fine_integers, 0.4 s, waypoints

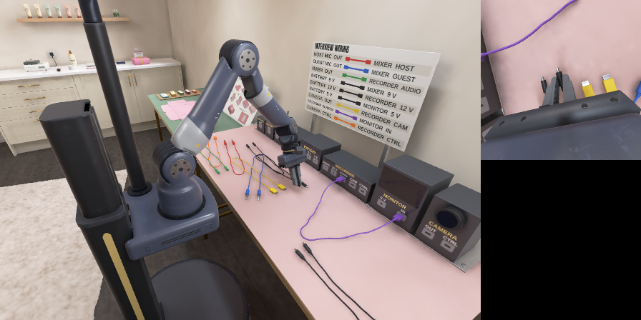R 513 -58 858, 4 -41 -91, -100 -7 -1, 11. Base. Camera -42 -670 1429, 38 77 -51, 89 -45 -1
51307,-5766,85809,20665,-19248,4535,1055,0,0,0

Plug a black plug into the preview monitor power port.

52779,-11523,90581,24749,-15961,4050,0,-5,0,0
